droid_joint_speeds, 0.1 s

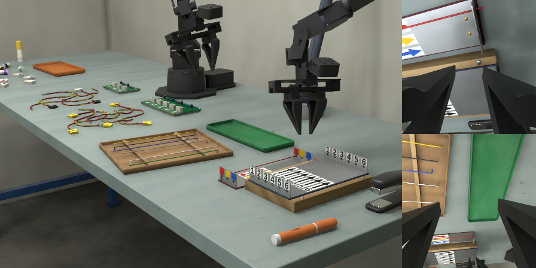R joints 51 17 80 17 71 -41, 323 -58 171, -8 34 -94, -100 2 9, 50. L joints 46 2 116 -17 65 122, 323 273 85, 16 22 -96, -92 39 -6, 24. Camera 1218 1020 427, -60 -74 -29, -77 64 -2

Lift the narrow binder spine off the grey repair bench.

[0.00, 0.00, 0.00, 0.00, 0.00, 0.00, 0.24, 0.03, 0.15, -0.07, 0.09, 0.09, 0.46, 0.55]
